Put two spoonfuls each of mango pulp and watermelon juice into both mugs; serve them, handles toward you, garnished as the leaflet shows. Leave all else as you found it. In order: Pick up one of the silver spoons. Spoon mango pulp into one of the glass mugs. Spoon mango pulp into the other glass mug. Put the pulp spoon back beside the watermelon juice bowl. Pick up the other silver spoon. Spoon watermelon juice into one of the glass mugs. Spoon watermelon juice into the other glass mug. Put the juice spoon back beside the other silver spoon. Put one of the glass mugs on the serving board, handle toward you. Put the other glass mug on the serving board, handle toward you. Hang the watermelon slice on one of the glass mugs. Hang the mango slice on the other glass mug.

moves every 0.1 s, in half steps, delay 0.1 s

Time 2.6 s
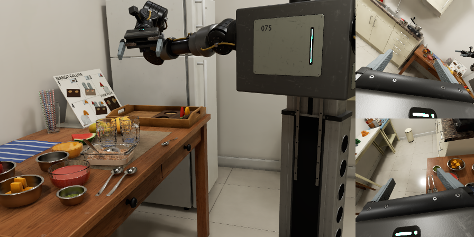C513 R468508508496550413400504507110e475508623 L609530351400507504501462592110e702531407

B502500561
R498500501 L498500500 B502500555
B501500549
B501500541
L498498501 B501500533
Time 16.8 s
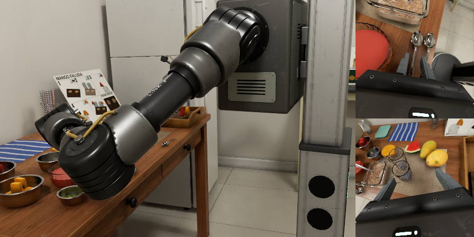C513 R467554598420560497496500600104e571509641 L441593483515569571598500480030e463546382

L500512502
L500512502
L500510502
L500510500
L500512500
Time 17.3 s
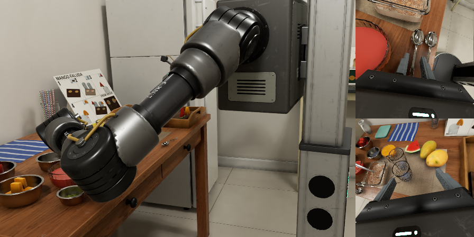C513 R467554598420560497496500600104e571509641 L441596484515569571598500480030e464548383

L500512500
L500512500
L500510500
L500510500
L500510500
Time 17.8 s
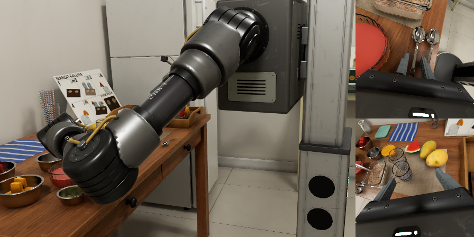C513 R467554598420560497496500600104e571509641 L441599484515569571598500480030e464549383

L500512500
L502512500
L500500500
hold
hold
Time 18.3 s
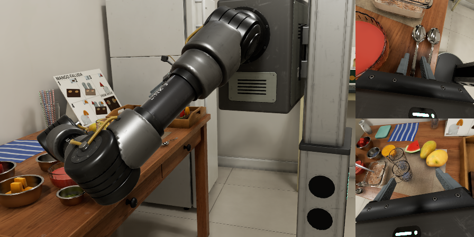C513 R467554597420560497496500600104e571509641 L441600484515569571598500480029e465549384

hold
hold
hold
hold
L502498500500500500470
hold
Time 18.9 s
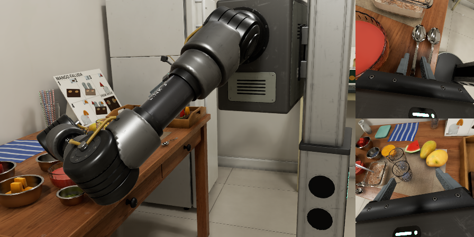C513 R467554598420560497496500600104e571509641 L441600484515569571598500480030e464549384

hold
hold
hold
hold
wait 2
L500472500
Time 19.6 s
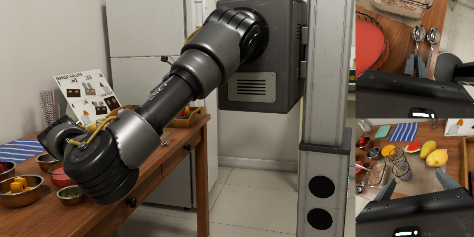C513 R467554598420560497496500600104e571509641 L441599484515569571598500480007e464549383

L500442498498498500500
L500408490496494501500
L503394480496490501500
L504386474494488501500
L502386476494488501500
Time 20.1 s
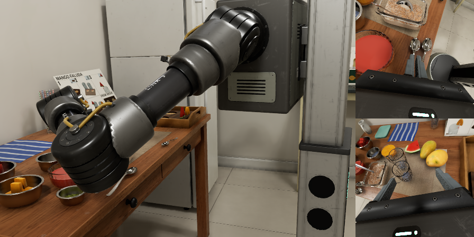C513 R467554598420560497496500600104e571509641 L442581481510571569599500485000e462542380

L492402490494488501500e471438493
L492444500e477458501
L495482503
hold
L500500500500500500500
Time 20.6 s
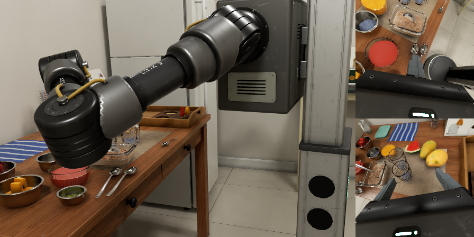C513 R467554598420560497496500600104e571509641 L441566479506574567600500491000e457530378

hold
hold
L501528502502502500530
L501560502504504499500
L503592503507506497500
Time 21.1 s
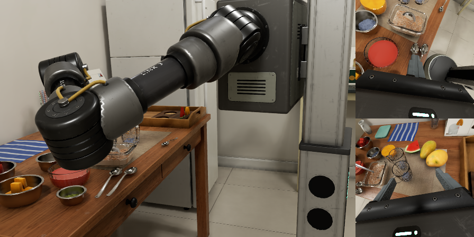C513 R467554598420560497496500600104e571509641 L441569480506573568600500491000e457531378

L503602505508508500500
L503594505506508499500
L503574503504506499500
L502542500
hold
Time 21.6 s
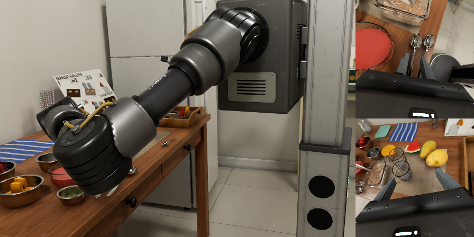C513 R467554598420560497496500600104e571509641 L441590481511570571599499485030e463541378

hold
hold
hold
L499514504500500500496
L501528506502502500500
L501534506
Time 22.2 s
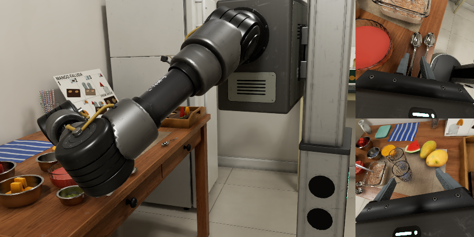C513 R467554598420560497496500600104e571509641 L441592481511570571599500485030e464543378

L499530504500502502500
L500524502
L500520500
L500512500
L500506500
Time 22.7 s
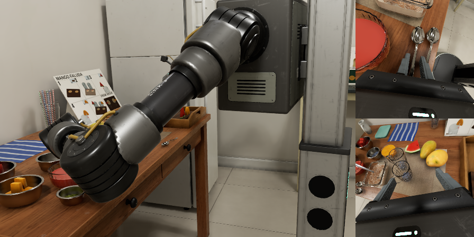C513 R467554598420560497496500600104e571509641 L442599482512570571599500483026e465546380

hold
L500500498500500500474
hold
hold
hold
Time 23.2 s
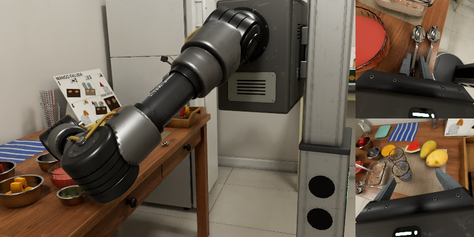C513 R467554598420560497496500600104e571509641 L442599482512569571599500483014e465546380

hold
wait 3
L500472500
L500440498498498500500
L500406490498494500500
L503392480496492501500
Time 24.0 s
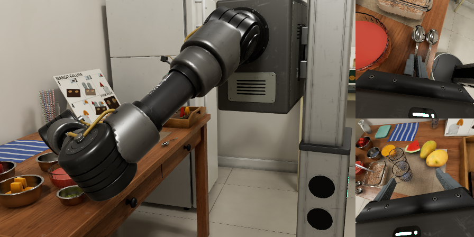C513 R467554598420560497496500600104e571509641 L441594481511570571599500484007e464544379

L504384474494488501500
L501384478494488501500
L489392493492486500500
L472404516492486500500e450444531
L450438548492488498500e434452563
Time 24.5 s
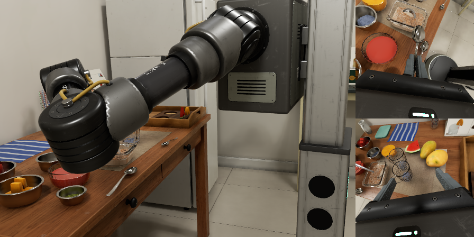C513 R467554597420560497496500600104e571509641 L441567477504573568600501494007e459529374

L432470572492492498500e429460584
L422492587492492500500e430464599
L422496589492492500500e438462598
L424496589494492501500e448468599
L424496587493492503500e455474606
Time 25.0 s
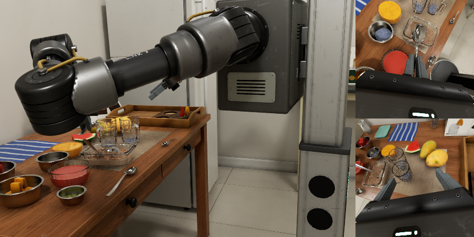C513 R467554598420560497496500600104e571509641 L426559493499578562600499502007e443519394

L424498589493492503500e460468610
L421498591492492500500e468464612
L421496591494492501500e476464613
L424500589493490503500
L427512586491492502500
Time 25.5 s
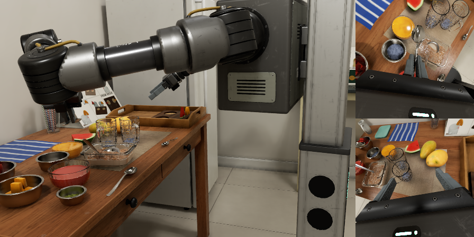C513 R467554598420560497496500600104e571509641 L406558515496582557600499508007e433510421

L432530579492492500500
L449562562492494500500
L466588539493496503500
L486590517496498501500
L495572503
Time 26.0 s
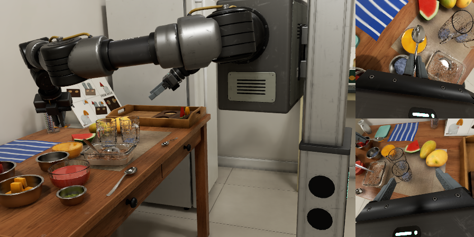C513 R467554598420560497496500600104e571509641 L392568532493586551599500513007e434508449

L502544499498500500500
hold
hold
hold
hold
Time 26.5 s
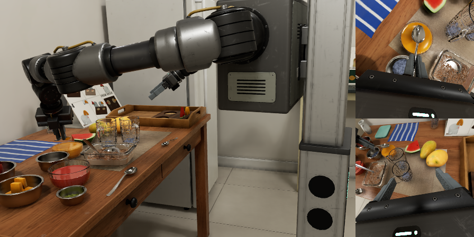C513 R467554598420560497496500600104e571509641 L392578533493587549599500514007e435512452

L501506496486500499500
L502510492470500495500
L503520497466500496500
L502528500472500498500
L501538504488500499500
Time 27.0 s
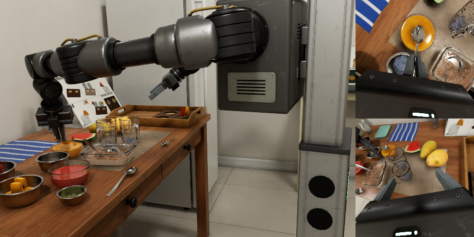C513 R467554597420560497496500600104e571509641 L392580532495593536599500513007e438507464

L496538507502500500500
L495536513514500503500
L496526518522500503500
L497510512528498504500
L499496504534500504500
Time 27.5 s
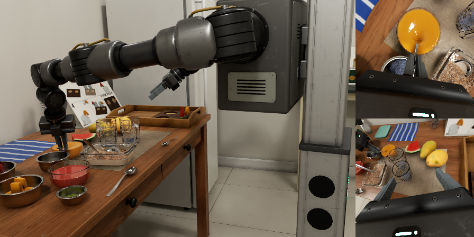C513 R467554598420560497496500600104e571509641 L391589534495592538599500513007e441512469

L501488496542500506500
L501484494550500507500
L501484494546500507500
L500486498536500504500
L500490502522500503500
